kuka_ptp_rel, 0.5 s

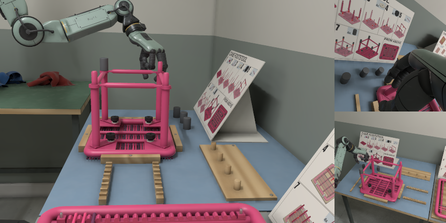R joints -21 18 92 -31 -88 53, 655 114 177, 1 0 -100, 80 -60 1, 40, tips 19 27 149, 31 86 150, 8 86 150, -13 48 79. Torso joints 787. Base. Camera 696 -1097 372, 2 96 -27, 100 -1 3

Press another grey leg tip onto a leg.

PTP_REL {A1 -0.13, A2 -0.34, A3 0.76, A4 -0.10, A5 -0.29, A6 -0.05}
GRIP(39.5)
SET_base({forward 64.4, left 0.0, turn_left 0.00})
